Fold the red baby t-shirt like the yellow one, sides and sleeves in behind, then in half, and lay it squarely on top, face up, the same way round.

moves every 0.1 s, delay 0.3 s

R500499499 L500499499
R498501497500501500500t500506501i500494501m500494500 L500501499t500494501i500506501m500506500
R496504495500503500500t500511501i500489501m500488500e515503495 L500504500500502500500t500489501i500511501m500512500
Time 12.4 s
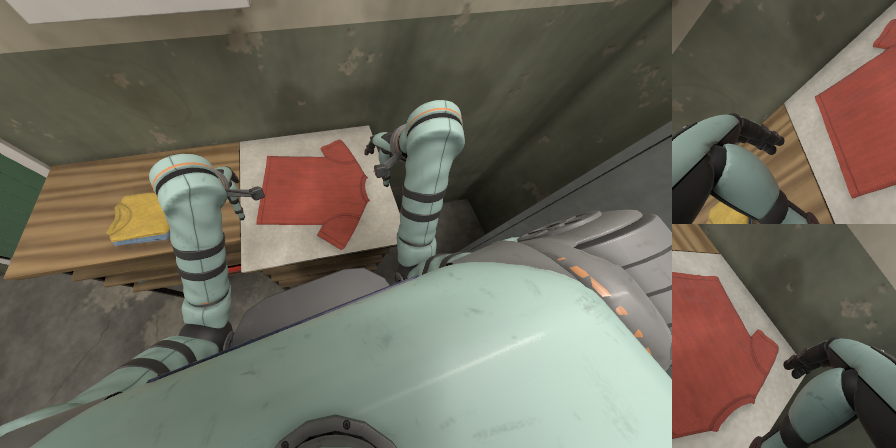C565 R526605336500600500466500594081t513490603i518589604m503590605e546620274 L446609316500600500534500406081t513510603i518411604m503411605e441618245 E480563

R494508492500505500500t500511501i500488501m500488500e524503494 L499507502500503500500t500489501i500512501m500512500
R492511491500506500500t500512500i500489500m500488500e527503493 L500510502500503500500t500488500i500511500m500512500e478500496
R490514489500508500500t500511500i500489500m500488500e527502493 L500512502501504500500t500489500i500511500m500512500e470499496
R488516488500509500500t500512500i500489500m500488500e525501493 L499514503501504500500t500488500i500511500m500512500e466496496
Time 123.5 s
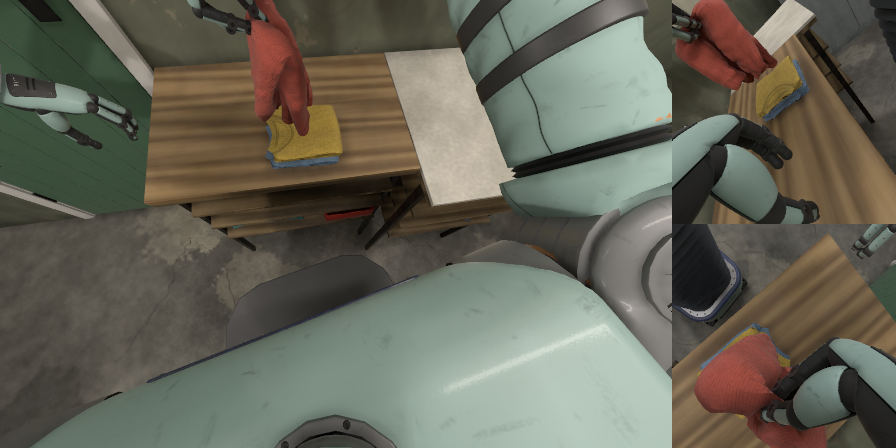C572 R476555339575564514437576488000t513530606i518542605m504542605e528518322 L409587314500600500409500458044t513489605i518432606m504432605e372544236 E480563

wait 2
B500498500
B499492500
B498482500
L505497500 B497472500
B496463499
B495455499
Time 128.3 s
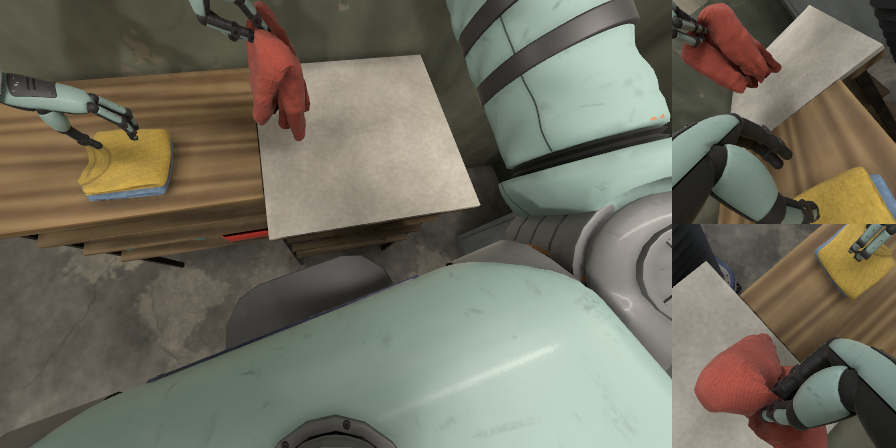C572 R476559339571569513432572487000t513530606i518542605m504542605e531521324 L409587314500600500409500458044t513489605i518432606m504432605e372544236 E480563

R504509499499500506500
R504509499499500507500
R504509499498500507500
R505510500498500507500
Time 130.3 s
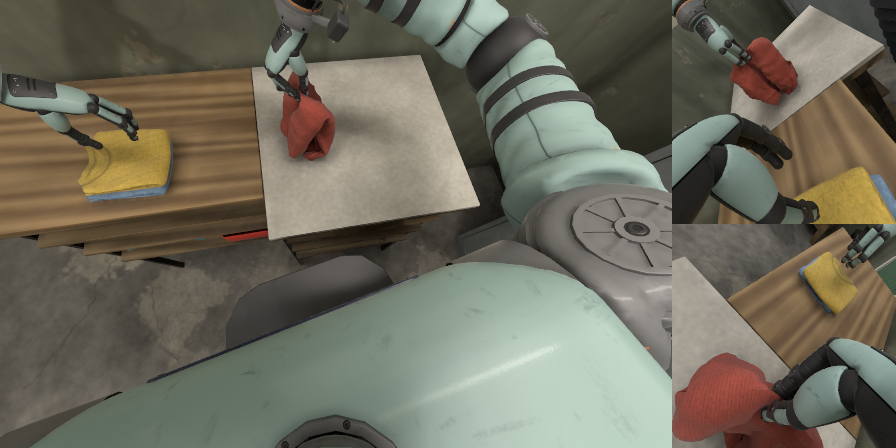C572 R490586341529596506406529482000t513530606i518542606m504543605e566556328 L409587314500600500409500458044t513489605i518432606m504432605e372544236 E480563

R514511502499500505500
R514510502499500505500
R514510502499500504500
R513510501499500504500
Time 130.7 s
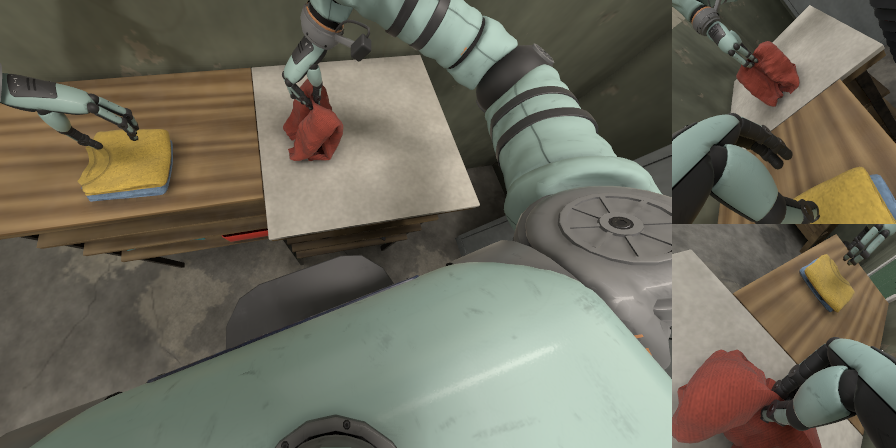C572 R495591342521598504404522482000t513530606i518542606m504543605e574563325 L409587314500600500409500458044t513489605i518432606m504432605e372544236 E480563

R512510501499500505500
R512510501499500505500
R513510502499500504500e510515490
R512510502499500504500
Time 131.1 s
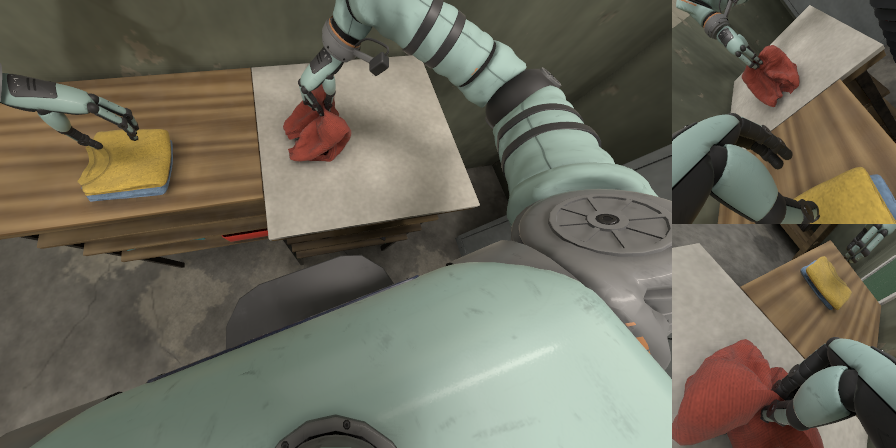C572 R500596343514599503403515481000t513531606i518542606m504543605e581568321 L409587314500600500409500458044t513489605i518432606m504432605e372544236 E480563

R511510501499500504500
R511509501500500504500
R511509501500500504500
R511509501499500504500
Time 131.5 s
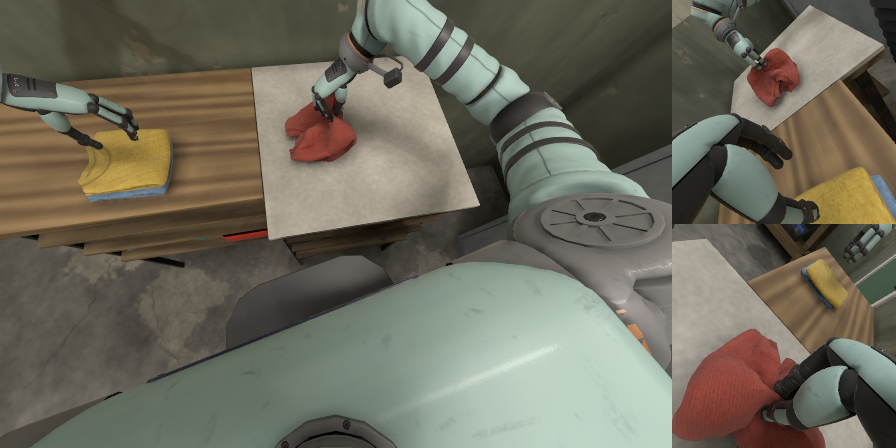C572 R505602344508600501402508481000t513531606i518542606m504543605e586574317 L409587314500600500409500458044t513489605i518432606m504432605e372544236 E480563

R511508501499500504500
R510507501500500503500
R509506501500500503500
R509505501499500503500
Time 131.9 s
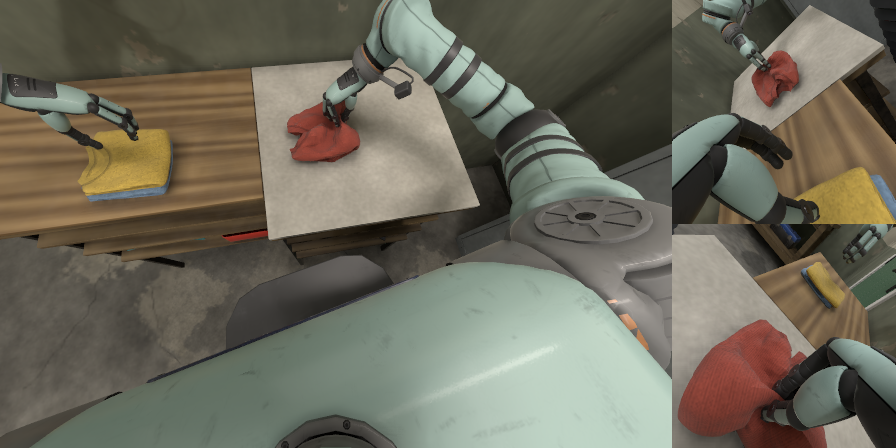C572 R510606345501600500402501481000t513531606i518542606m504543605e590577312 L409587314500600500409500458044t513489605i518432606m504432605e372544236 E480563

R509505500499500503500
R509504501500500503500
R508504501500500502500
R507504500499500502500
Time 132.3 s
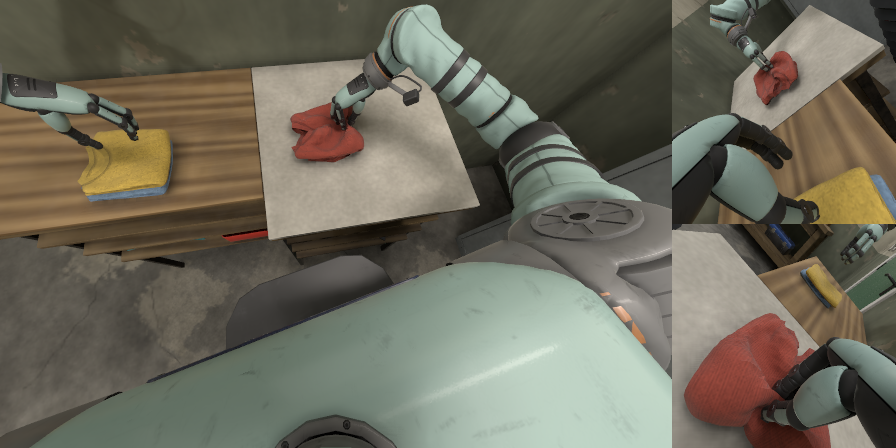C572 R514609346497600499402497481000t512531606i518542606m504543605e593580309 L409587314500600500409500458044t513489605i518432606m504432605e372544236 E480563

R507503500499500502500
R507502500500500502500
R506502500
R505501500500500501500
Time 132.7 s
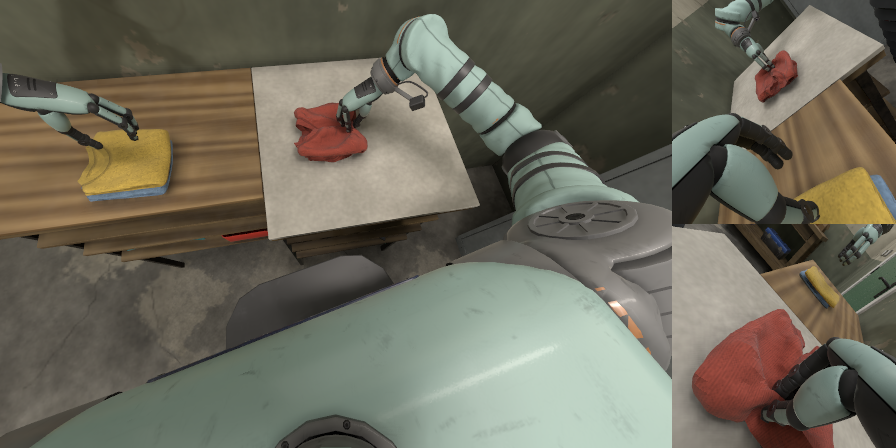C572 R517611346493600498402493481000t512531606i518542606m504543605e595581307 L409587314500600500409500458044t513489605i518432606m504432605e372544236 E480563

hold
hold
hold
hold
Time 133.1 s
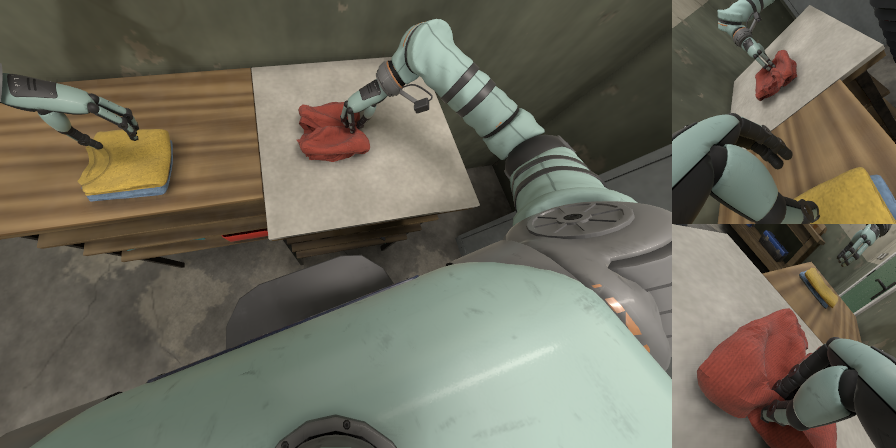C572 R518612347492600498402492481000t512531606i518542606m504543605e597582305 L409587314500600500409500458044t513489605i518432606m504432605e372544236 E480563

hold
R500499499
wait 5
R501499499i498481491
R503499500t502519492i499491495m500500498
R504499500t501497498i500510500m500514500
R503499500t500482499i500521501m500522500
R503499500500500499500t501478499i500524499m500519500
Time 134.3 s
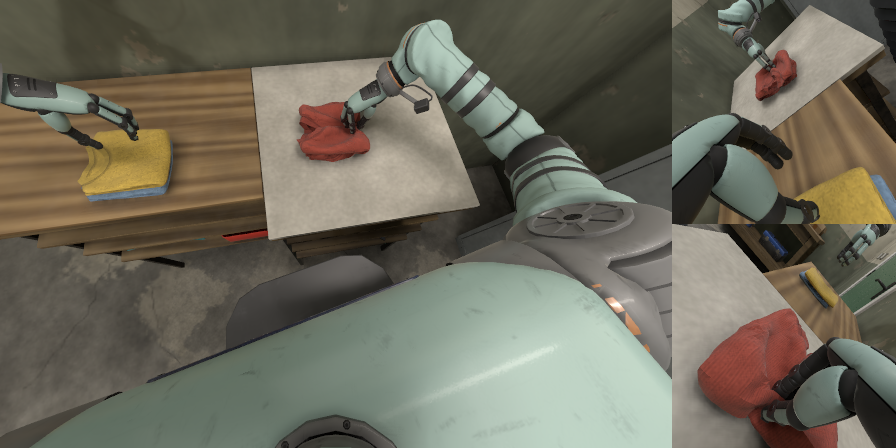C572 R519613347492600498402492481000t512531606i518543606m503543605e597582305 L409587314500600500409500458044t513489605i518432606m504432605e372544236 E480563

R504498499t500481500i500519499m500514500
R504498499t500492500i500509499
R503499500i500502500
R503499500501500499500m500501500
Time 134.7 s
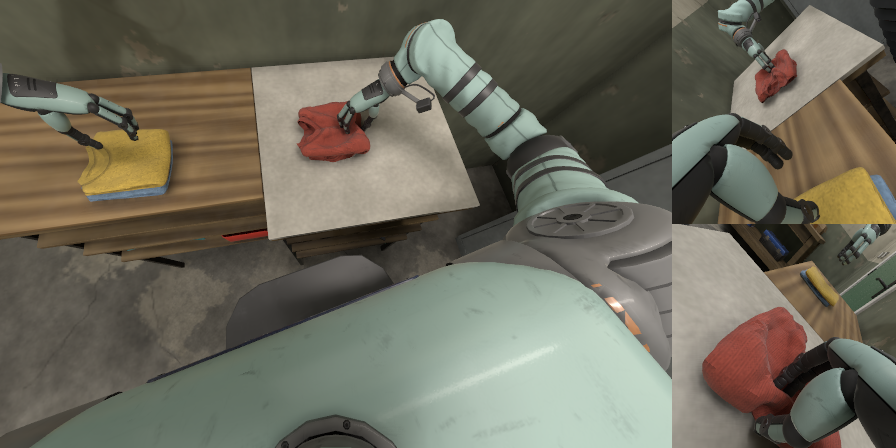C572 R520613347493600498402492481039t513513604i517565605m503565605e597581305 L409587314500600500409500458044t513489605i518432606m504432605e372544236 E480563

R503499499
R503499499
R503498500
R503498500500500499500
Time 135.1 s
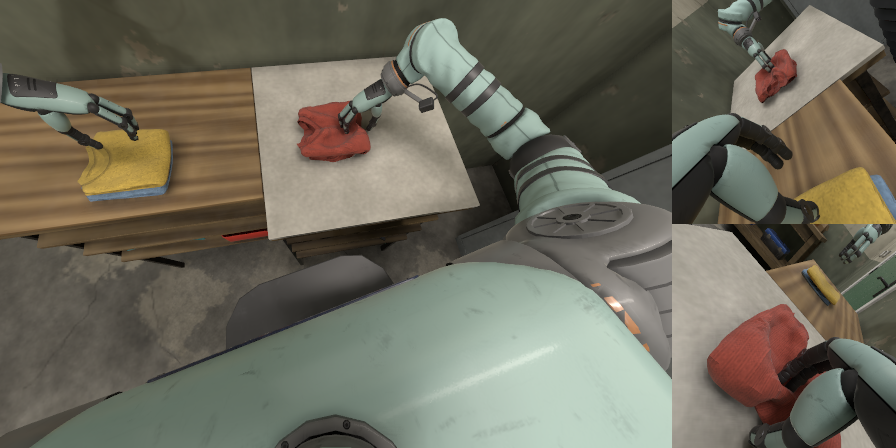C572 R522613347494600499402493481044t513511605i517568605m503568605e598581305 L409587314500600500409500458044t513489605i518432606m504432605e372544236 E480563

R503499500
R504499500
hold
R502498499
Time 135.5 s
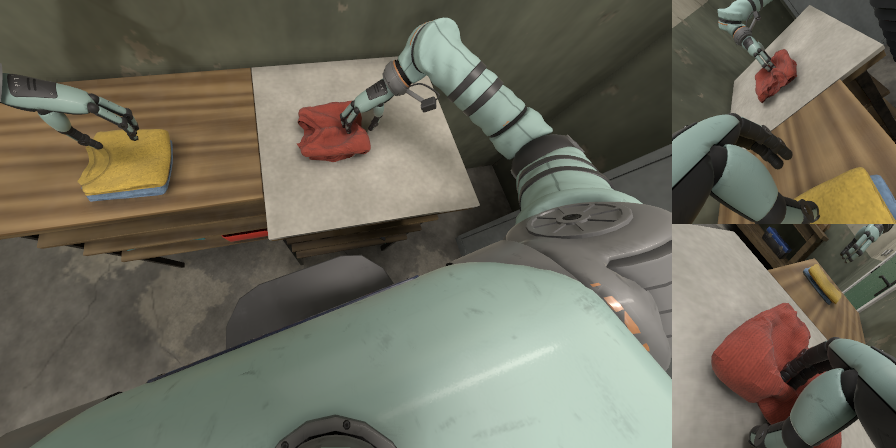C572 R523613347494600499402494481044t513511605i517567605m503568605e599580305 L409587314500600500409500458044t513489605i518432606m504432605e372544236 E480563

hold
hold
hold
R500498499 L505499500
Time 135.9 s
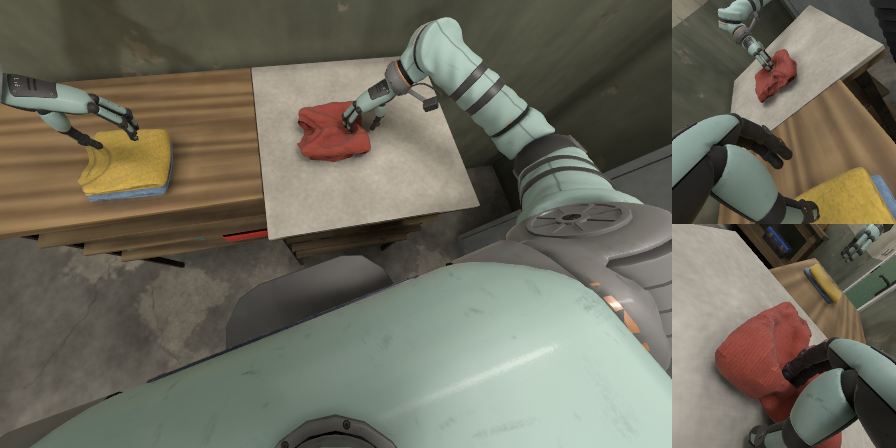C572 R524613348494600499402494481044t513511605i517567605m503568605e599580304 L409587314500600500409500458044t513489605i518432606m504432605e372544236 E480563

R501496499 L510499500
R502495500 L513499501500501500500
R502494500 L516500501
R501494500 L519501502500501500500
R501493500 L521500502500502500500
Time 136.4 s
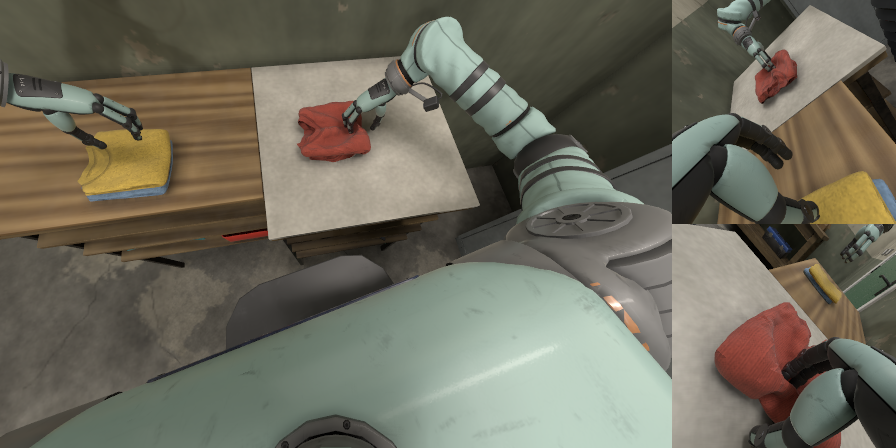C572 R524612348494600499402494481044t513511605i517567605m503568605e600580304 L412587315500600499409500458044t513489605i518432606m504432605e372544237 E480563

R502493500 L523500502
R503492500 L524501502501501500500
R503492500 L526501503501502500500
R502492500 L528501503
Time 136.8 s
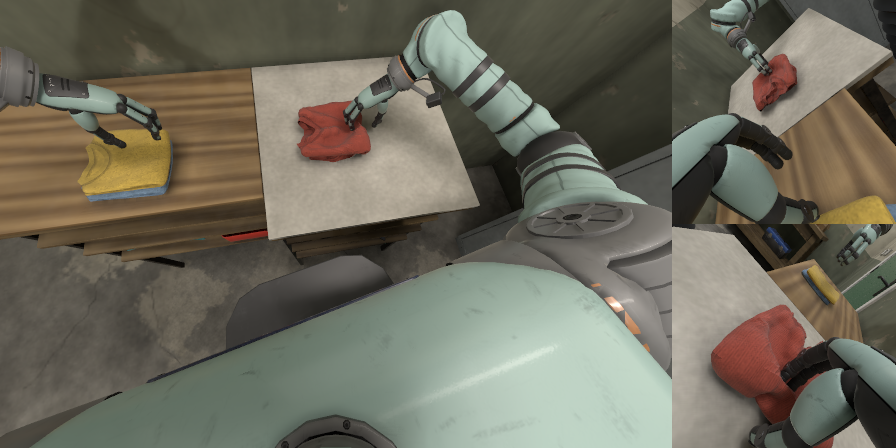C572 R524610348494600499402494481044t513511605i517567605m503568605e600578305 L420588316500600499408500460044t513489605i518432606m504432605e374545241 E480563

R502491501 L528501503500501500500
R502491501 L529501503500502500500
R501491501 L529501503500502500500
R501491502 L529501504500502500500
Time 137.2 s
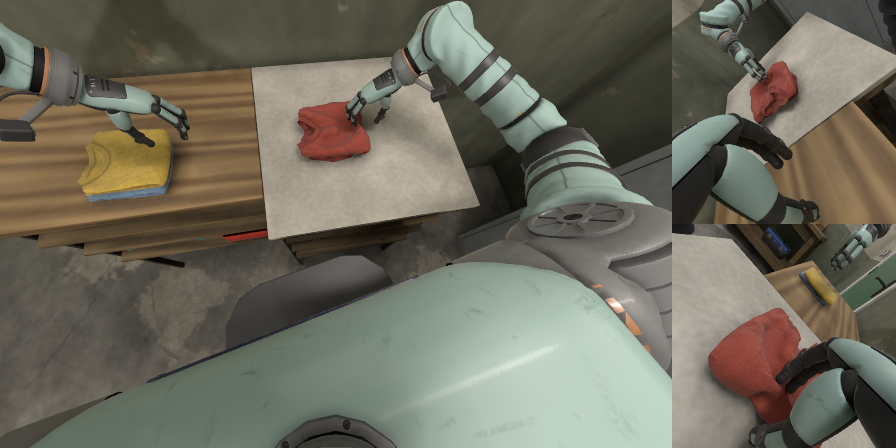C572 R525607349494600499402494481044t513511605i517567605m503568605e601576306 L432589318500600500407500462044t513489605i518432606m504432605e376547248 E480563

R501492503 L529501503
R500492503 L528500503501502499500
R500492503 L526500503
R500493504 L524501502500501500500
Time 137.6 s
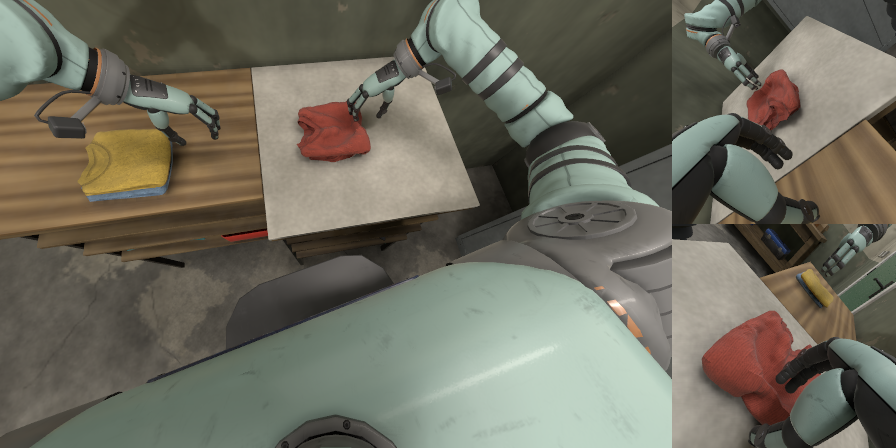C572 R526604350494600499402494481044t513511605i517567605m503568605e601574307 L445590320499600499406499465044t513489605i518432606m504432605e381549256 E480563

R499493504 L522501502500501500500
R499493504 L521500502501502500500
R499494503 L519500502
R500495502 L516500501
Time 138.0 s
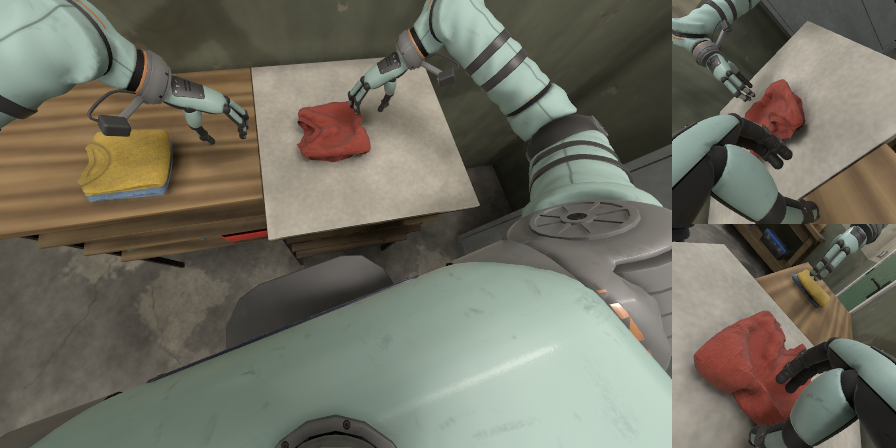C572 R526601352494600499402494481044t513511605i517567605m503568605e600572308 L457591321500600499406499467044t513489605i518432606m504432605e386550262 E480563

R500495502 L513500500e507499508
R499496501 L510500500500501499500
R499497500 L505499500
hold
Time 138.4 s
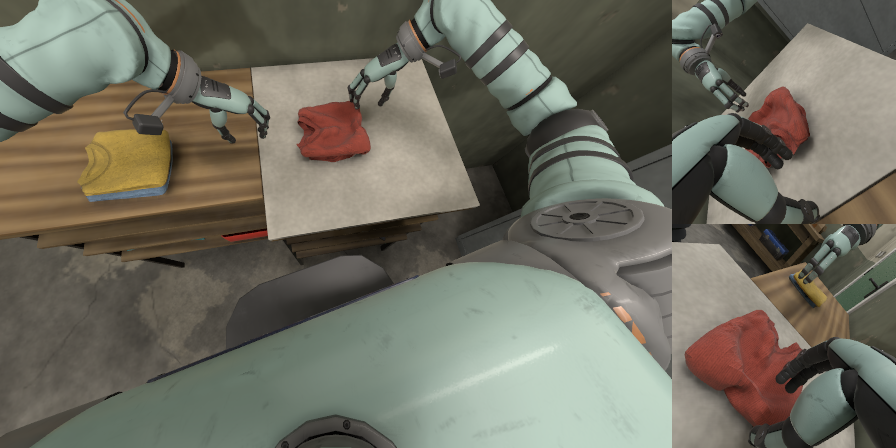C572 R526599354494600499402494481044t513511605i517567605m503568605e599571310 L465592322499600500405500468044t513489605i518432606m504432605e390550267 E480563

hold
hold
hold
hold
L499499498
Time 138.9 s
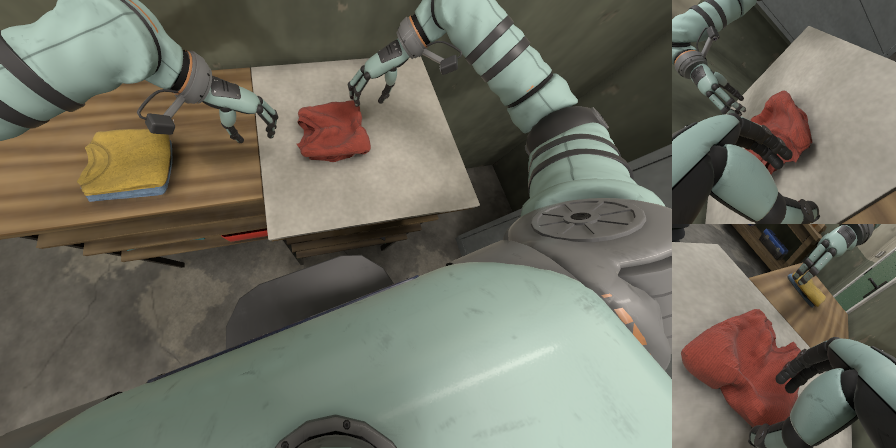C572 R526598354494600499402494481044t513511605i517567605m503568605e599571310 L467592323500600500405500469044t513489605i518432606m504432605e391550268 E480563

hold
L499498499
L499498499
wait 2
R497498499500500499500 L501499499
R494497499501500498500 L502500499501501499500
R493496499501500497500 L503501499501501497500
R491495499501500497500 L503501500501501497500
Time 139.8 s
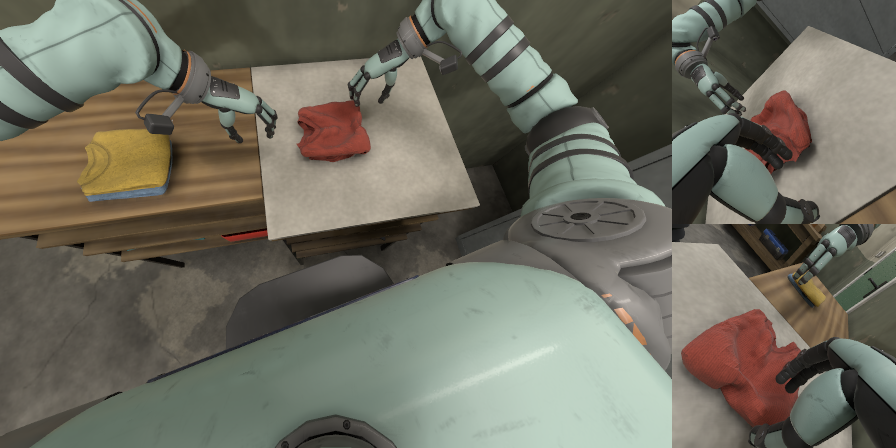C572 R525598354495600499402494481044t513511605i517567605m503568605e598571310 L467592323500600500405500469044t513489605i518432606m504432605e391550268 E480563

R490495499501500497500 L504501500501501497500
R489494499501500497500 L505501500501501496500
R488495499501500496500 L505502500501501496500
R487495499501500496500 L505503500501501496500
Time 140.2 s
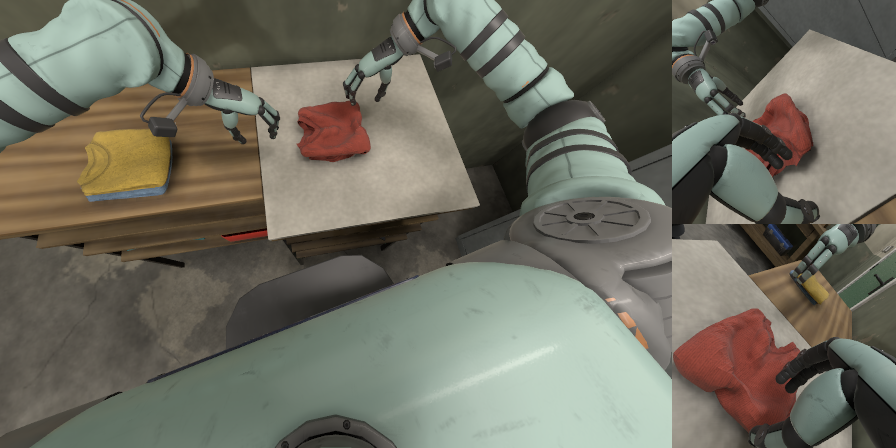C572 R522597354499600500402499481044t513511605i517567605m503568605e595569313 L468593323504600501404504471044t513489605i518432606m504432605e391553268 E480563

R485495499501500496500 L505503501502501495500
R484495499501500495500 L506502501502502494500
R484496499501500495500 L506503500502502495500
R483496499501500495500 L507504500502501495500
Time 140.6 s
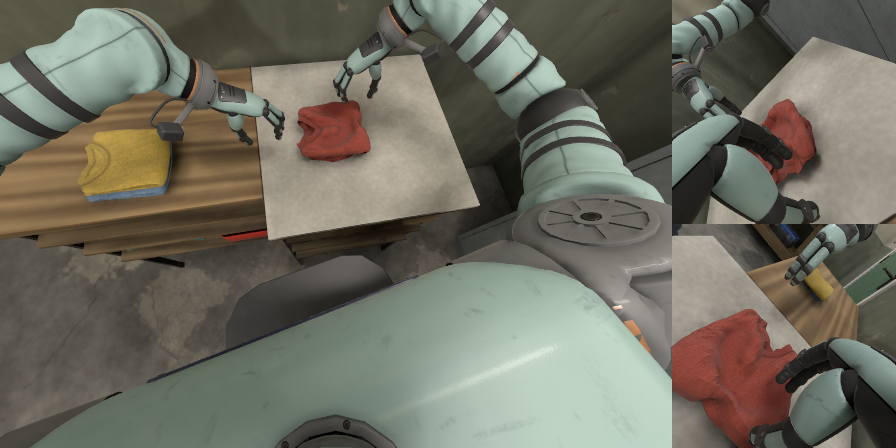C572 R517596355505600501402505481044t513511605i517567605m503568605e590567317 L471595324510599502404510472044t513489605i518432606m504432605e392557267 E480563

R483497498501500494500e479499510 L507505501501502494500
R482498498501500494500 L507504501501502494500
R481498499502500494500 L507504501502502494500
R480498499502500494500 L507505501502502494500
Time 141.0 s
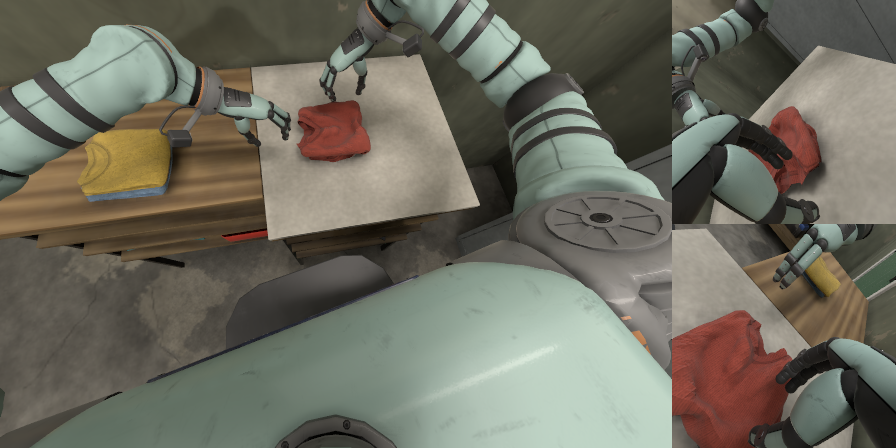C572 R510595355513599502403513481044t513511605i517567605m503568605e583566321 L474597325519598504405519475044t513489605i518432606m504432605e393562267 E480563

R479499498502500493500 L506506500502502494500
R478500498502500493500 L506505500502502493500
R479500498501500494500 L507505500502501493500
R480501498501500494500 L507505501502501494500
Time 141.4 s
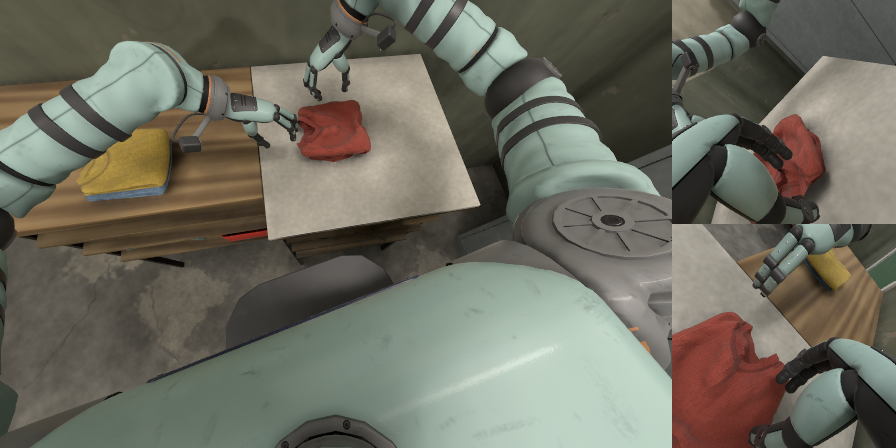C572 R502595355523597504405523481044t513511605i517567605m503568605e573563325 L478599326528596506406528479044t513489605i518432606m504432605e395569266 E480563

R481501498502500494500 L507505501501501495500
R483501498502500494500 L506505501501501496500
R487501498502500494500 L506505500501500496500
R490502498502500494500 L505505500501500497500
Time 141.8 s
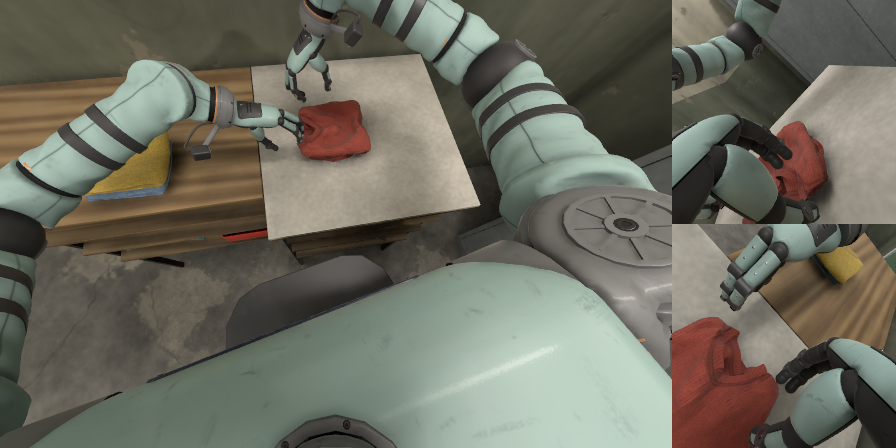C572 R493595354533594506408534482044t513511605i517567605m503568605e562560328 L481602326537593507409538482044t513489605i518432606m504432605e398575265 E480563

R493504498501500495500 L505505500501500497500
R495505498501500496500 L505504500501500497500
R497507498501500497500 L504504500501500497500
R497508498501500497500 L504504500501500497500
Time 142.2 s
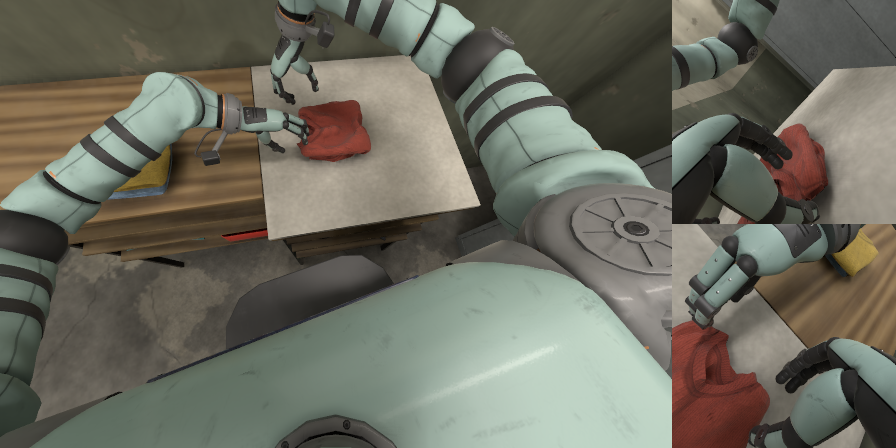C572 R487597354542590508411543483044t513511605i517567605m503568605e554558328 L484605327542590508411543483044t513489605i518432606m504432605e401579264 E480563

R498509498501500497500 L504503500500500497500
R498509498501500498500 L503502499500500498500
R499508499500500498500 L502502499501500499500
R500506499500500498500 L502502499501500499500
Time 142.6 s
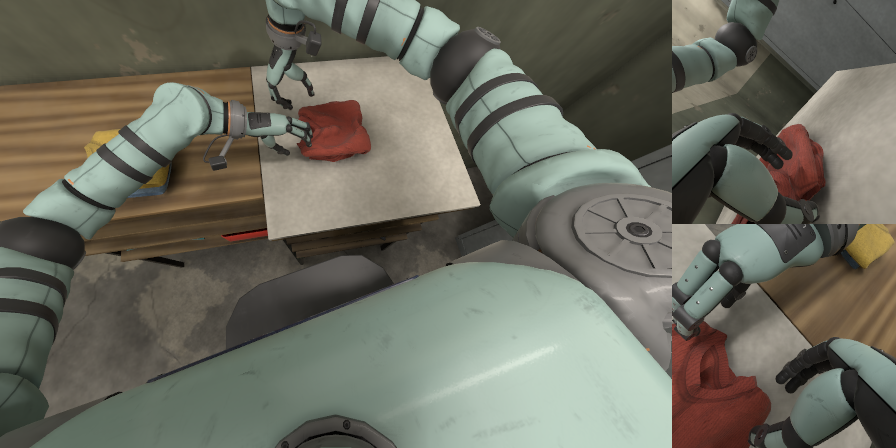C572 R486601354547588509414548483044t513511605i517567605m503568605e551559328 L486607328547588509414548484044t513489605i518432606m504432605e403583263 E480563

hold
hold
hold
hold
